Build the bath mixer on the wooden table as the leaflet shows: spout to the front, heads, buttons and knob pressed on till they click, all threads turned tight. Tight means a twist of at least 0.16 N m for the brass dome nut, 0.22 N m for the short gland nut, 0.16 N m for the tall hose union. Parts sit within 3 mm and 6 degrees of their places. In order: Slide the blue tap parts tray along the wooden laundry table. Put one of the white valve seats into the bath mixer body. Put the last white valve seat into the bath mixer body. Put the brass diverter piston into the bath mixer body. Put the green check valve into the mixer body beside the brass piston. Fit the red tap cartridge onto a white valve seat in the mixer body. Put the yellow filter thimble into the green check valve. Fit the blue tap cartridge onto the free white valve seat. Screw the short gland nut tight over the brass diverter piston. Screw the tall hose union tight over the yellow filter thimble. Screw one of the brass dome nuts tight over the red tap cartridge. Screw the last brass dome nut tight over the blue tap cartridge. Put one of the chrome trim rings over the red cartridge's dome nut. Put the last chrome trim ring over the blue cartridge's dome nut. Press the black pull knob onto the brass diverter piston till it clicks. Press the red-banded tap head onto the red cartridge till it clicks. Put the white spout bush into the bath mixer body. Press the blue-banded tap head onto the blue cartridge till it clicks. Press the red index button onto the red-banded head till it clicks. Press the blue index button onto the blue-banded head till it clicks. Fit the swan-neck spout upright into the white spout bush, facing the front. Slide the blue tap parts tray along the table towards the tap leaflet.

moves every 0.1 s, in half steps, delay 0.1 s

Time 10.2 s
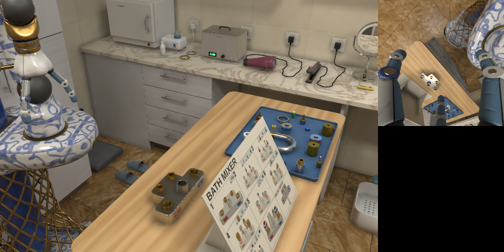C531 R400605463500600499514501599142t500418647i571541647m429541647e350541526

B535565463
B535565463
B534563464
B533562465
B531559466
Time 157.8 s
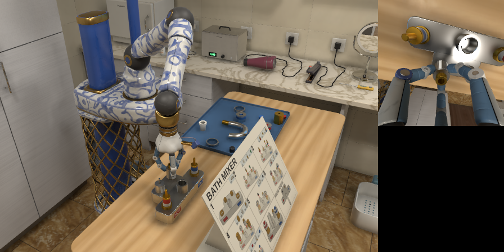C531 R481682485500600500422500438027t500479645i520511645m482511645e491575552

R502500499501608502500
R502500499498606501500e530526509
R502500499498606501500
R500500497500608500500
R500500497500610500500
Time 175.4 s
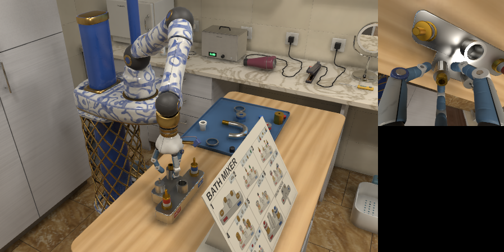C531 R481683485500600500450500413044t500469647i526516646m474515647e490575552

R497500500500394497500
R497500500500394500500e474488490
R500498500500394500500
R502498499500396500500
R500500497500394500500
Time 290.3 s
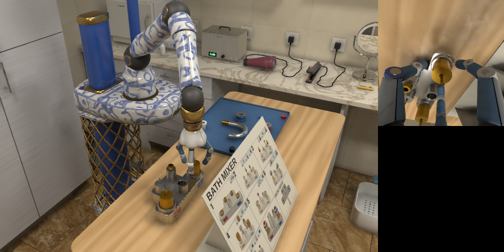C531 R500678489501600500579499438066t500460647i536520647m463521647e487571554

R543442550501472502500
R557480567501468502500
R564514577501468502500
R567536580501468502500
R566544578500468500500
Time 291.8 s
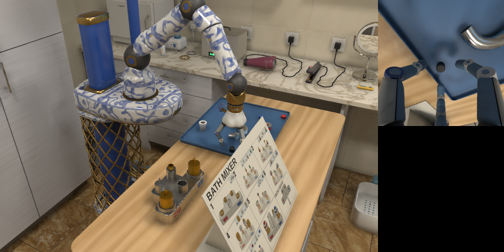C531 R540690536500600500600500502065t500460647i535520647m465520647e502569578

hold
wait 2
R499502498t500506500i495497500m506497500
R497504497t500512500i490494500m510494500
R497506497t500513500i490494500m511494500
R499506498t500506500i490494500m507496500
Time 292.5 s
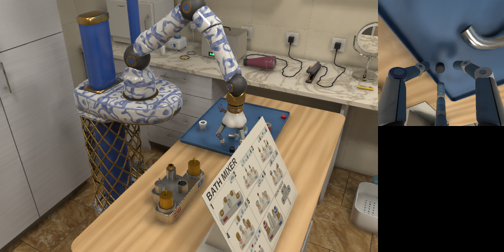C531 R540691536500600500600500502049t500468647i529517647m471516647e502570577

R499508498t500505500i496498500m506497500
R497510497i496498500
R499512498t500505499i496498499m506497498
R499512498t500501500i498499500m501499500
R500510500
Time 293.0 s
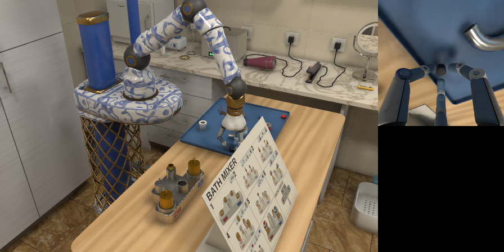C531 R540694535500600500600500502031t500476647i521512646m480512646e503571576

R500508500t500499500
R500506500
R500506500
R500506500
R500504500
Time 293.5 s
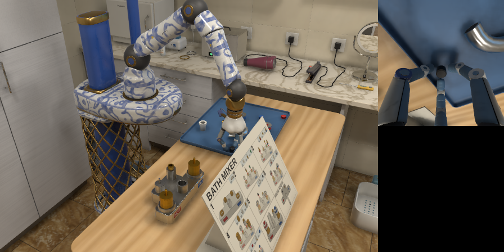C531 R540696535500600500600500502032t500476647i521512647m479512647e504572575

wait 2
Rt500503500i498499500m503498500
Rt500505500i496497500m505497500
Rt500505500i496497500m505497499
Rt500505500i496497500m506497499
Rt500505500i495498500m505497500
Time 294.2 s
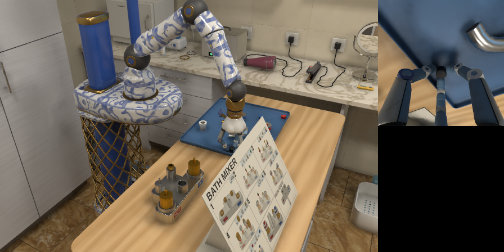C531 R540696535500600500600500502024t500480647i518510647m483510647e504573575

Rt500505500i495498500m504498500
Rt500505498i493496497m507496497
Rt500516491i479488486m521488486
Rt500526482i467481473m533481472
Rt500529480i465480469m535480468
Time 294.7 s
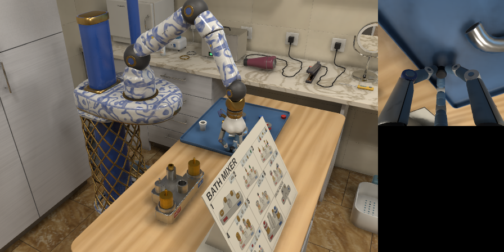C531 R540696535500600500600500502016t500484646i515509647m486508647e504573575

R500498500t500528481i466480470
R500484500t500527482
R500464500i466480471
R498438501
R495418497
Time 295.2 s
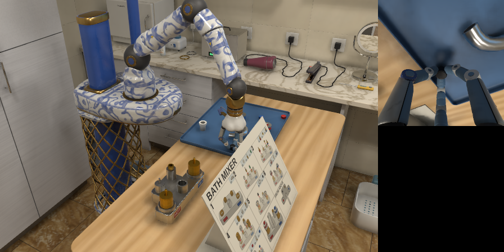C531 R540693535500600500600500502014t500485645i514508646m487508646e502570576

R481412479
R466416464
R445436444
R430458433
R427476425e471490470
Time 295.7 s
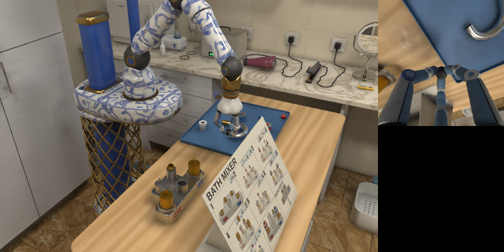C531 R533672528500600499600500502014t500485645i514508646m487508646e491560578

R426488424e477498465
R426492424500500500500e477502462
R422494422e476504460
R422494422e476506458
R423494423e478510456
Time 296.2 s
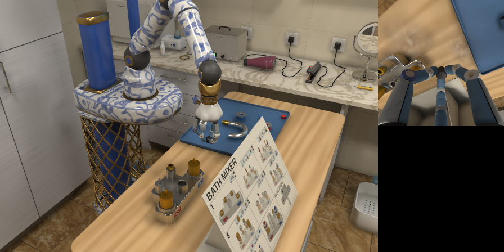C531 R512668508500600500600500502014t500485645i514508646m487508646e484559568

R423494423
R423494423
R423494423
R423494423
R424500425
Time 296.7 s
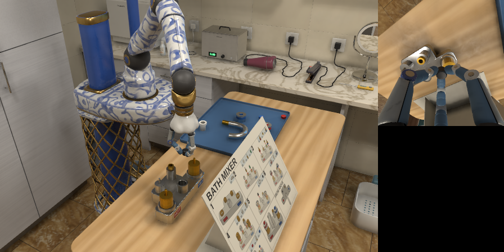C531 R491666487500600500600500502014t500485645i514508646m487508646e477562556

R428506427499502498500t500526483
R439516437
R455524454
R473526473
R488522489
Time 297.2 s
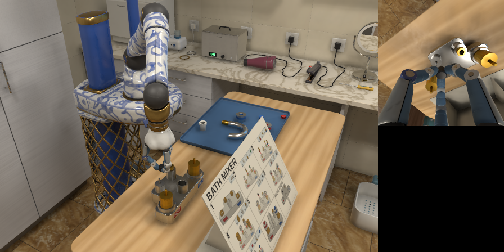C531 R474669470500600501600499501014t500485645i514508646m487508646e470571542

R496512498
hold
R500500500
hold
hold
hold
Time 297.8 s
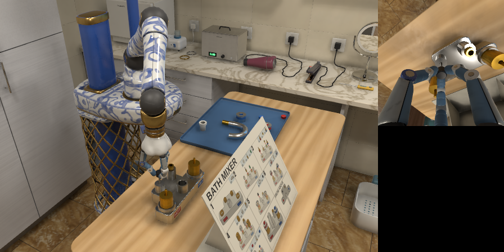C531 R472672468500600500600500501014t500485645i514508646m487508646e469572541

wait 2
R498502501i465481471
R498506501
R498506501
R498506501
R498506501
R500508500
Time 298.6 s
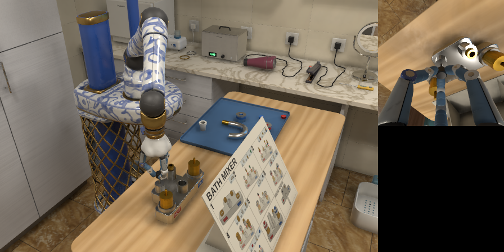C531 R472674468500600500600500501014t500485645i514509646m487507646e469573540

R500508500
R500508500
R500510500
R500510500t500526484i467478471m536482469
R500508500
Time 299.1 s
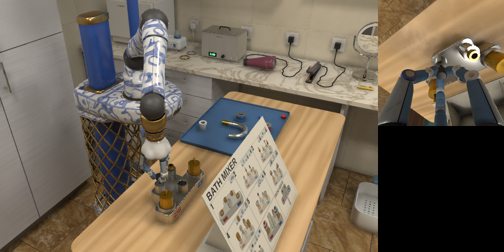C531 R472676468500600500600500501014t500486645i513510646m486506646e469574540

R500506500e510506500
Re508504501
hold
hold
R500504500m536483468
R500510500
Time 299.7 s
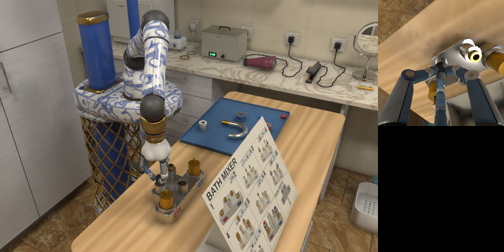C531 R472678468500600500600500501014t500485645i514509646m486506646e470575539

R500512500
R501514502
R501516502
R501518502i467478471m535483470
R500508500
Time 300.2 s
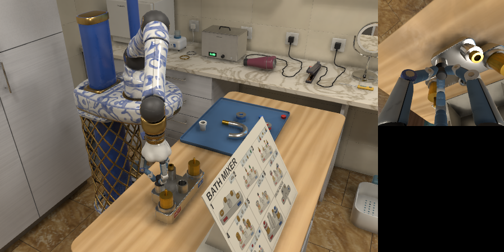C531 R472679468500600499600500501014t500485645i514509645m487507645e470575539

R500498500t500527482i466480472m533481472
R500496500
R500494500
hold
hold
